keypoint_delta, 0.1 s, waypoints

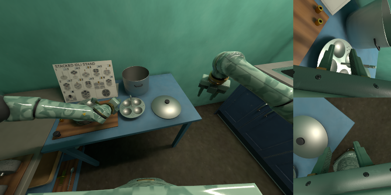R 318 382 368, 10 98 14, 88 -2 -48, 50. L -194 495 415, 8 58 81, 70 -61 37, 34. Base. Head -2 47. Camera 624, 0 73 68, 100 0 0

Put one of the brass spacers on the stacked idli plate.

R500499499500501500501500502 L480513564470553472450515472 B499501500 E498499
